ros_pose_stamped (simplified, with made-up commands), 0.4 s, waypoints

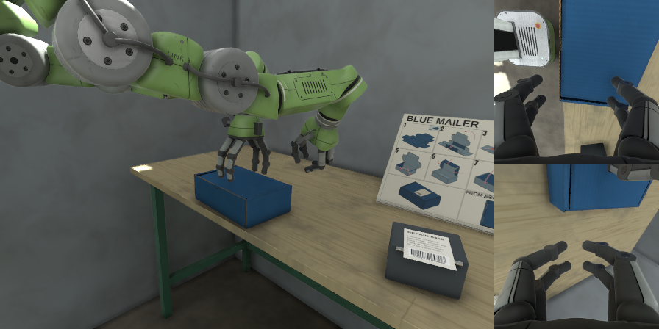R 688 -143 945, 26 51 -82, -9 86 51, 21, tips 18 -21 144, 18 16 144, -18 17 143, -18 -17 144. L 517 -68 932, -6 0 -100, 100 2 -6, 104, tips 18 60 147, 18 -60 146, -18 -60 147, -18 60 146. Base. Camera 27 -616 1165, 65 71 -28, 74 -67 1
right_pose: {position: {x: 0.6881, y: -0.1429, z: 0.9453}, orientation: {x: -0.008, y: 0.954, z: 0.267, w: 0.136}}
right_gripper: {position: 0.0215}
right_thumb: {thumb_x: 0.0183, thumb_y: -0.0211, thumb_z: 0.1443}
right_index: {index_x: 0.0184, index_y: 0.0164, index_z: 0.1437}
right_middle: {middle_x: -0.0184, middle_y: 0.0169, middle_z: 0.1434}
right_ring: {ring_x: -0.0184, ring_y: -0.0168, ring_z: 0.1436}
left_pose: {position: {x: 0.5175, y: -0.0678, z: 0.9317}, orientation: {x: -0.699, y: -0.714, z: 0.021, w: 0.024}}
left_gripper: {position: 0.1043}
left_thumb: {thumb_x: 0.0182, thumb_y: 0.0603, thumb_z: 0.1470}
left_index: {index_x: 0.0184, index_y: -0.0600, index_z: 0.1465}
left_middle: {middle_x: -0.0184, middle_y: -0.0599, middle_z: 0.1468}
left_ring: {ring_x: -0.0184, ring_y: 0.0599, ring_z: 0.1462}
base: {forward: 0.0000, left: 0.0000, turn_left: 0.000}

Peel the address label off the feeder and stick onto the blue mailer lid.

right_pose: {position: {x: 0.5875, y: -0.2719, z: 0.9700}, orientation: {x: 0.177, y: 0.898, z: 0.346, w: 0.205}}
right_gripper: {position: 0.0360}
right_thumb: {thumb_x: 0.0183, thumb_y: -0.0261, thumb_z: 0.1462}
right_index: {index_x: 0.0184, index_y: 0.0264, index_z: 0.1467}
right_middle: {middle_x: -0.0184, middle_y: 0.0259, middle_z: 0.1464}
right_ring: {ring_x: -0.0184, ring_y: -0.0258, ring_z: 0.1466}
left_pose: {position: {x: 0.5172, y: -0.0686, z: 0.9317}, orientation: {x: -0.699, y: -0.714, z: 0.021, w: 0.024}}
left_gripper: {position: 0.1047}
left_thumb: {thumb_x: 0.0182, thumb_y: 0.0602, thumb_z: 0.1470}
left_index: {index_x: 0.0184, index_y: -0.0604, index_z: 0.1460}
left_middle: {middle_x: -0.0184, middle_y: -0.0603, middle_z: 0.1467}
left_ring: {ring_x: -0.0184, ring_y: 0.0596, ring_z: 0.1463}
base: {forward: 0.0000, left: -0.0001, turn_left: 0.000}
